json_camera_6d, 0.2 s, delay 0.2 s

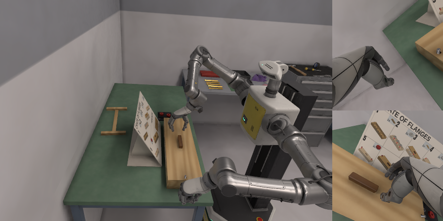R 75 113 1277, -6 90 42, -100 -3 -8, 50, tips 13 17 134, 25 84 135, 6 84 135, -11 84 131. L 92 379 875, -7 86 51, 100 5 5, 14, tips 15 -29 134, 16 -72 135, 7 -47 80, -11 -43 71. Base. Camera 866, 7 -86 -51
{"right": {"position": [0.075, 0.113, 1.277], "rotation": [0.057, 0.426, -0.903, -0.997, -0.027, -0.076], "gripper": 0.050, "thumb": [0.013, 0.017, 0.134], "index": [0.025, 0.084, 0.135], "middle": [0.006, 0.084, 0.135], "ring": [-0.011, 0.084, 0.131]}, "left": {"position": [0.092, 0.379, 0.875], "rotation": [-0.014, -0.513, 0.859, 0.997, 0.055, 0.049], "gripper": 0.014, "thumb": [0.015, -0.029, 0.134], "index": [0.016, -0.072, 0.135], "middle": [0.007, -0.047, 0.080], "ring": [-0.011, -0.043, 0.071]}, "base": [0.000, 0.000, 0.000]}

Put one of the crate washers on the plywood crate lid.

{"right": {"position": [0.063, 0.075, 1.329], "rotation": [0.046, 0.453, -0.890, -0.997, -0.033, -0.069], "gripper": 0.050, "thumb": [0.014, 0.018, 0.134], "index": [0.025, 0.084, 0.135], "middle": [0.006, 0.083, 0.135], "ring": [-0.011, 0.084, 0.131]}, "left": {"position": [0.092, 0.379, 0.875], "rotation": [-0.014, -0.512, 0.859, 0.997, 0.054, 0.049], "gripper": 0.014, "thumb": [0.015, -0.029, 0.134], "index": [0.016, -0.072, 0.135], "middle": [0.007, -0.047, 0.080], "ring": [-0.011, -0.043, 0.072]}, "base": [0.000, 0.000, 0.000]}
